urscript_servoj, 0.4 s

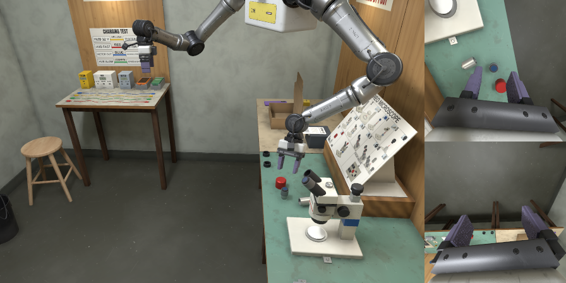R joints 35 25 -26 95 -141 114 51, 541 -253 1204, 1 0 -100, -39 -92 -1, 94. L joints -28 52 -33 107 -5 -53 -86, 196 404 926, 31 24 -92, 57 -82 -1, 48. Torso joints 667. Base. Camera 836 1172 1587, -34 -80 -49, -91 41 -3
servoj([0.6176, 0.4447, -0.4583, 1.6550, -2.4614, 1.9965, 0.8955]) # right
rq_move(0) # right
servoj([-0.4863, 0.9145, -0.5750, 1.8647, -0.0791, -0.9323, -1.4944]) # left
rq_move(124) # left
set_torso([0.667])
set_base([0.000, 0.000, 0.0000])

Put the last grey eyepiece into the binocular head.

servoj([-0.4168, 0.7904, -0.6185, 1.6351, -0.1627, -0.7935, -1.4877]) # left
